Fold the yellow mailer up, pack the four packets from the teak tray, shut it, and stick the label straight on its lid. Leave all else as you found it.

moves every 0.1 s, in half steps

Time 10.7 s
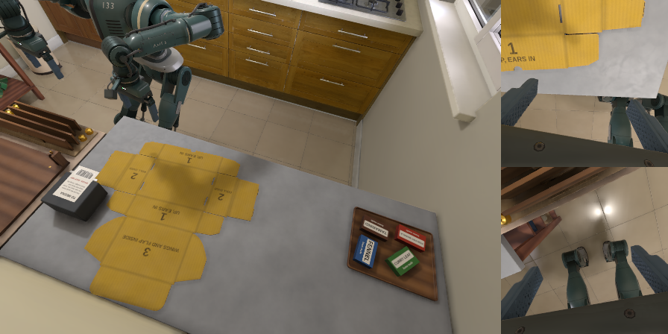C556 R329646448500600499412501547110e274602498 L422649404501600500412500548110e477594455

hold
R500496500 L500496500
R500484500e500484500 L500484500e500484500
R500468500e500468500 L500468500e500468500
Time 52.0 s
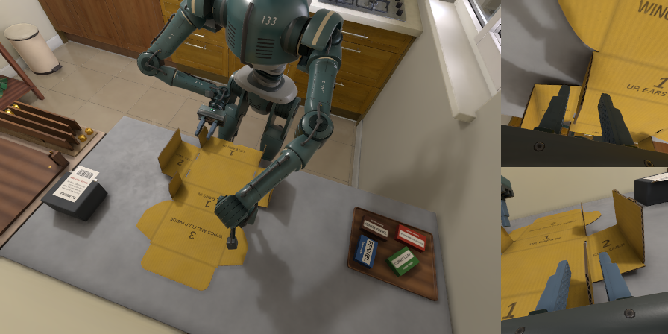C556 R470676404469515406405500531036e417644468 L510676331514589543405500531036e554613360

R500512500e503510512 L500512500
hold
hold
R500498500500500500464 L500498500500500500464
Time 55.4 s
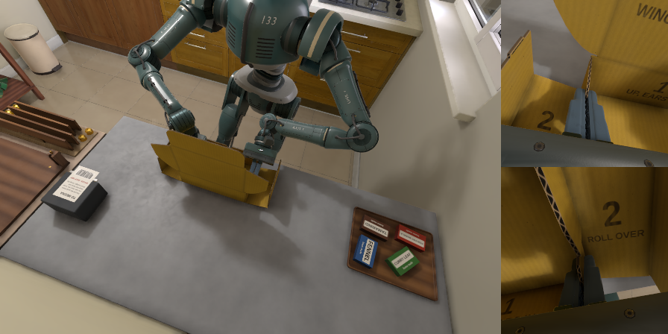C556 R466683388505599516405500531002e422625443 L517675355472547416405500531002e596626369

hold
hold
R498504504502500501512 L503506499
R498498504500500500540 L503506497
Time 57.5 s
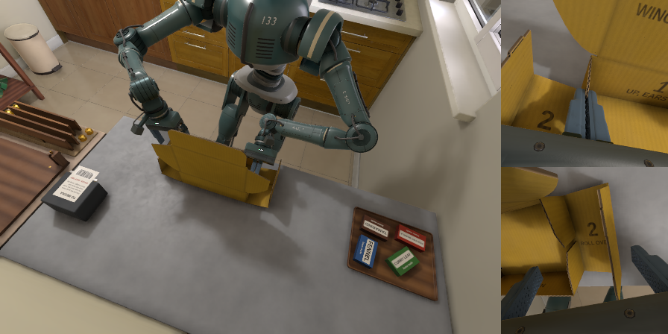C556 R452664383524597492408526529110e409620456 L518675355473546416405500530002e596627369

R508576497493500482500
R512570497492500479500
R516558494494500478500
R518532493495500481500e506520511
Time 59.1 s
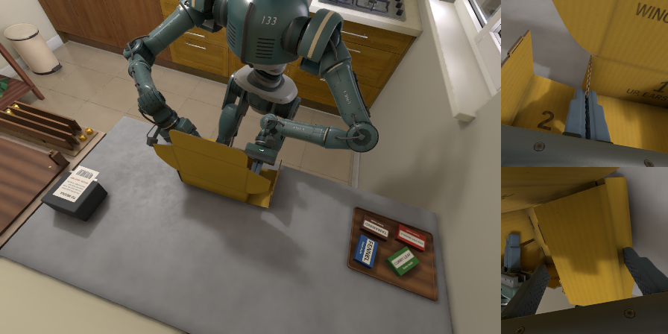C556 R471665377551584484420554525087e413628455 L518675355473546416405499530002e597626369

R493504501498500499475
R490508502500500500500
R492510503502500505500
R497510501506500516500
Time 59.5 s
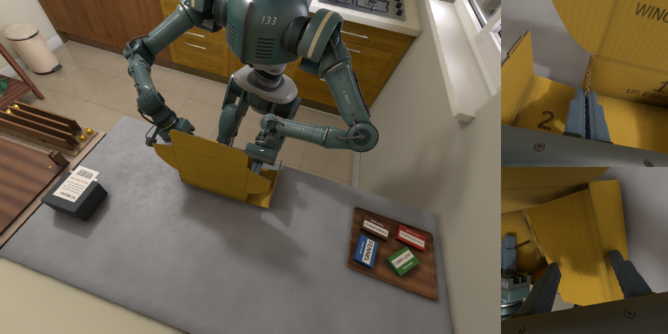C556 R469667378550585484419552525062e413628456 L518675355473546416405499530002e597626369

R498512499510500528500
R501512498510498533500
R503514499511498535496
R503520499511500535500e522474457
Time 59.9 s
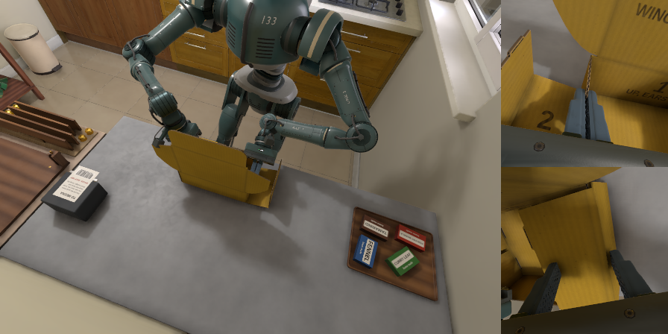C556 R469669378532594490410533528062e416624448 L518675355473546415405500530002e596626369

R500528500511500535489
R493542501511500535500
R493554501508500532500
R487546499497500532500
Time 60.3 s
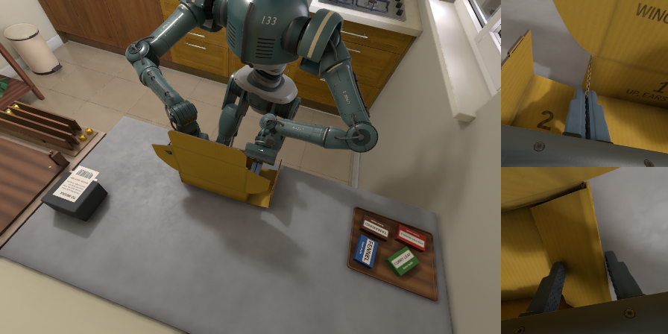C556 R468677378502600498405503530050e422621440 L518675355473546415405500530002e597627369

R485536500485500531500
R483522499479498530500
R481512498479496530500
R482504497478494527500
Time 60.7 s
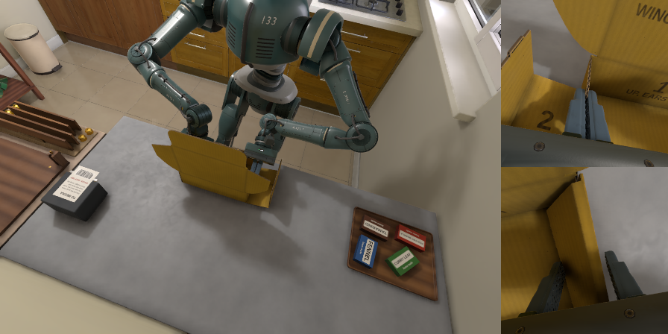C556 R465682378479597484406485529050e423621440 L518675355473546415405500530002e597626369

R484502497477494523500
R488500497486496513500
hold
R494504499499502502500 L501508498
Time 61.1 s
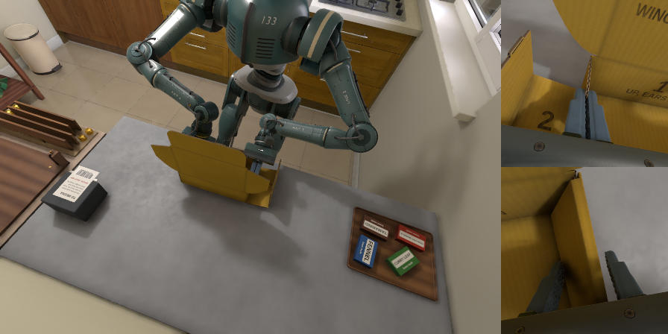C556 R463682378470591472407478528051e422621441 L518675355473546416405500530002e596627369

hold
hold
R494504499502500501468
hold
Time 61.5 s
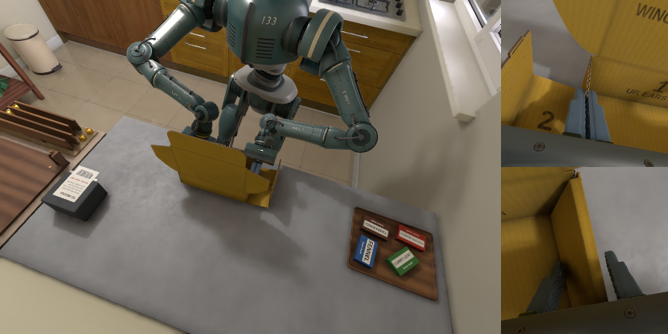C556 R463682378470591472407478529046e422621441 L518675355473546416405500530002e596627369

hold
hold
hold
R507506499
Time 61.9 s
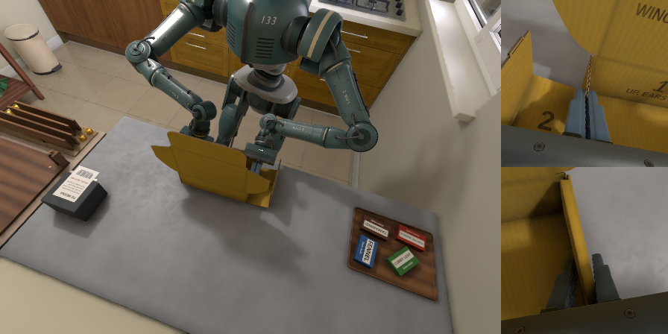C556 R461682378471591472407479529021e421621442 L518675355473546416405500530002e597626369

R507506499502500501492
R505504498493500495500e492498508
R501504498485498489490
R501502498486500487500
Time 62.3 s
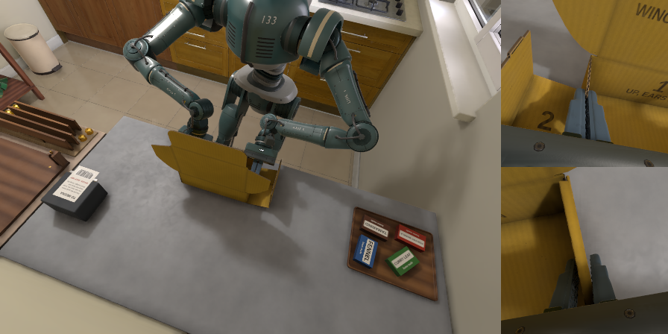C556 R462682378479592466405488528015e418621445 L518675355473546415405500530002e597626369

R499502497490502487500
R500502496494502493500
hold
hold
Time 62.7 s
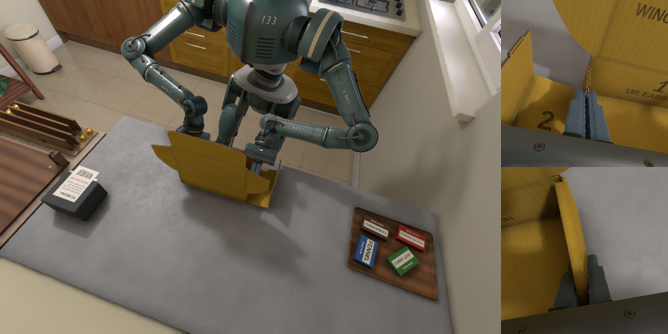C556 R463682378487592462404498529010e415622449 L518675354473546416405500530002e597626369

R498500499498502504497
hold
hold
hold
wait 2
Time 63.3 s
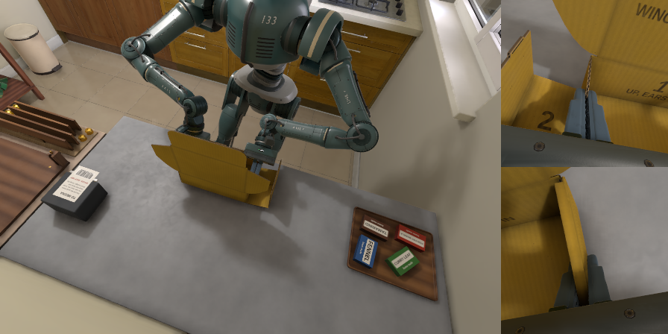C556 R463682378487592462404498529009e415622449 L518675354473546416405500531002e597626369

L500508500497500501512
hold
hold
hold
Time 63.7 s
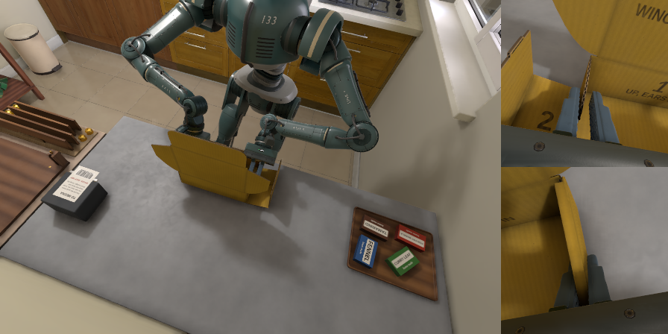C556 R463682378487592462404498529009e415622449 L518675354472546416405499531014e597626369

L503496499510500498540
L502474501535502495540
L499450502551506493540e534426486
L501446507556506491540
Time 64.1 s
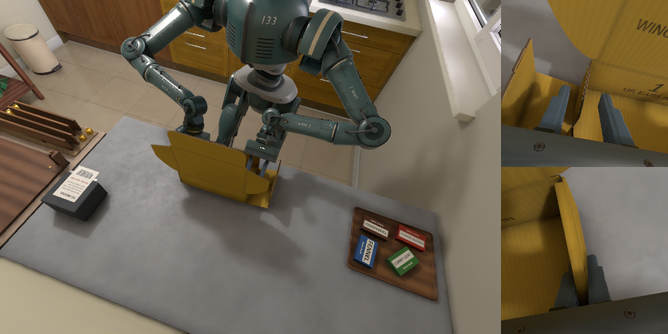C556 R462682378487592462404498530009e415623449 L518670355473565429405496532041e601617368

L504450506556506491540
L510456507557506494540
L520464509557506494540
L531476513560506493540
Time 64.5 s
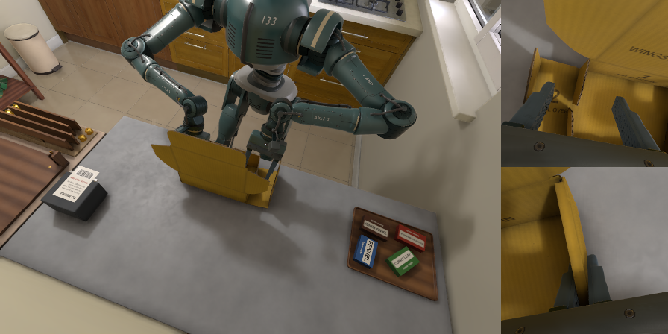C556 R462682378486592462405498530009e415623449 L521660356475590464406487533077e609604369

L542488514560506491533
L548496514558506492500
L538498512545504495500
L518500508
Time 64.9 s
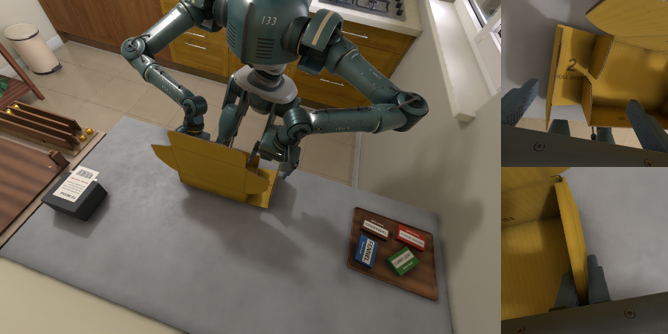C556 R462682378487592462405498530009e415623449 L530657358479598504407479529110e614601372

R498502499 L505502504505500498500
hold
hold
hold
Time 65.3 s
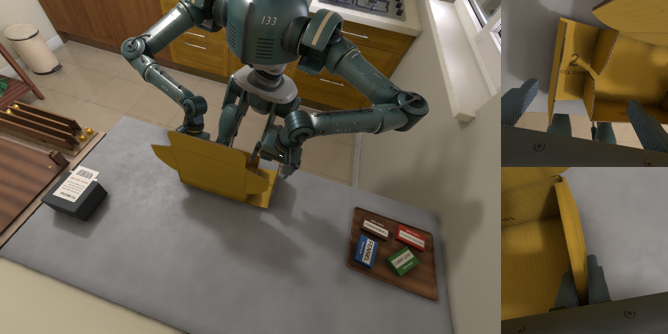C556 R462682378487592462404498530009e415623449 L530658359480598506407479529110e614601372

L503538497502500505500
L504576495504500510500
L502584496506500518500
L494576499504500521500
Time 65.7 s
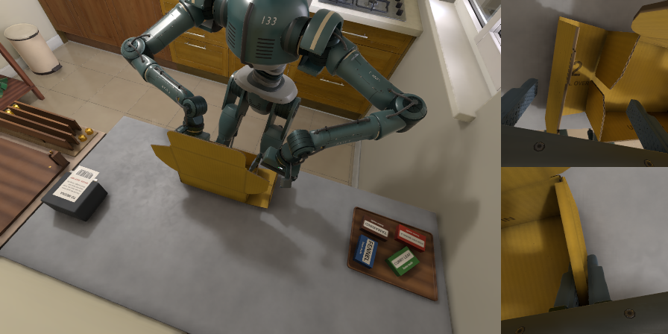C556 R462682377487592462404498530009e415623449 L530673358470595509409469528110e617604374

L488568503506500522500e504512506
L485556505507500520500
L481528505505500519500
L480502507506500518500
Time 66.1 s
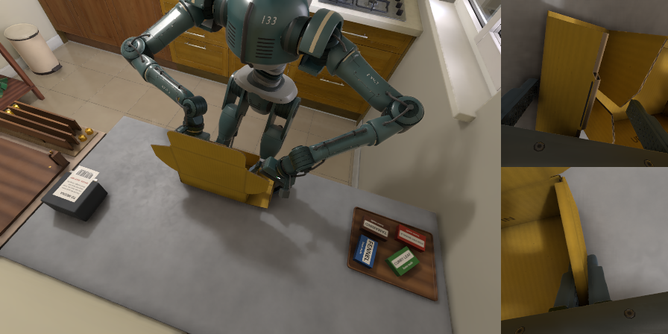C556 R462682377487592462404498530009e415622449 L526682360456589514415454526110e617607375

L485482505505500513500
L488472503502500510500
L482460506502500510500
L475454509502500510500
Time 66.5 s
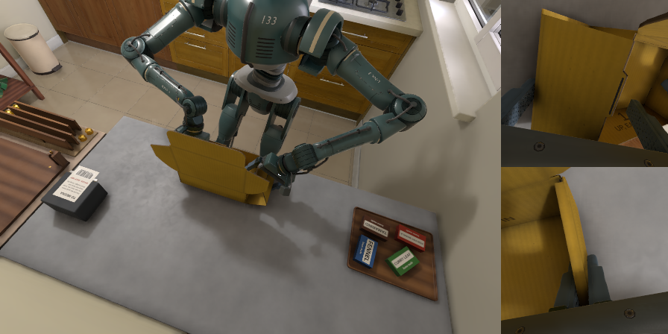C556 R462682378487592462405498530009e415622449 L524675360450585516419447525110e619606376

L464456513
L460462513
L459470515
L462478512501500503485
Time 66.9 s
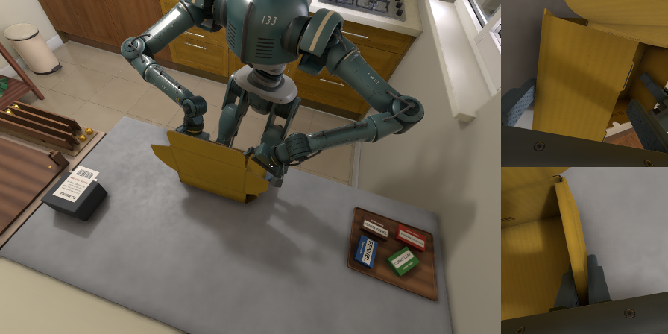C556 R462682378487592462405498530009e415622449 L516668363448584516420446525110e616606374

L472488510
L482496506500500500461
L495500502500500500500
L505502498500500500471
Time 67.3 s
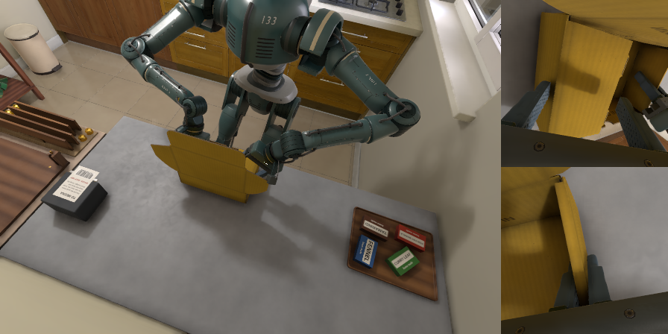C556 R462682377487591462405498530009e415623449 L513667364448584516420446525078e613607372

L512508497
L510510498500500496500
L504510500496500483500
L500514500491500470500
